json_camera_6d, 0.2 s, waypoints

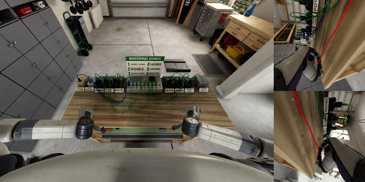R 405 169 620, 79 36 50, -1 -80 60, 2, tips 16 36 106, 20 60 108, 7 45 62, -11 43 55, -22 42 50. L -354 175 615, -69 39 62, -9 80 -60, 2, tips 17 -35 105, 22 -58 109, 6 -45 62, -10 -44 55, -22 -42 50. Base. Head 0 53. Camera 1517, 0 -60 -80
{"right": {"position": [0.405, 0.169, 0.620], "rotation": [-0.618, 0.476, 0.626, -0.010, -0.801, 0.599], "gripper": 0.002, "thumb": [0.016, 0.036, 0.106], "index": [0.020, 0.060, 0.108], "middle": [0.007, 0.045, 0.062], "ring": [-0.011, 0.043, 0.055], "little": [-0.022, 0.042, 0.050]}, "left": {"position": [-0.354, 0.175, 0.615], "rotation": [0.722, 0.465, 0.512, -0.088, 0.796, -0.599], "gripper": 0.002, "thumb": [0.017, -0.035, 0.105], "index": [0.022, -0.058, 0.109], "middle": [0.006, -0.045, 0.062], "ring": [-0.010, -0.044, 0.055], "little": [-0.022, -0.042, 0.050]}, "base": [0.000, 0.000, 0.000], "head": [-0.001, 0.926]}

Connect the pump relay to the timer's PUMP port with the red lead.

{"right": {"position": [0.405, 0.169, 0.619], "rotation": [-0.618, 0.476, 0.626, -0.010, -0.801, 0.599], "gripper": 0.001, "thumb": [0.018, 0.049, 0.099], "index": [0.021, 0.046, 0.099], "middle": [0.007, 0.044, 0.062], "ring": [-0.010, 0.043, 0.055], "little": [-0.022, 0.042, 0.049]}, "left": {"position": [-0.354, 0.175, 0.615], "rotation": [0.717, 0.469, 0.516, -0.090, 0.796, -0.599], "gripper": 0.000, "thumb": [0.019, -0.047, 0.099], "index": [0.021, -0.044, 0.098], "middle": [0.006, -0.045, 0.063], "ring": [-0.011, -0.043, 0.055], "little": [-0.021, -0.042, 0.051]}, "base": [0.000, -0.001, 0.000], "head": [-0.001, 0.926]}
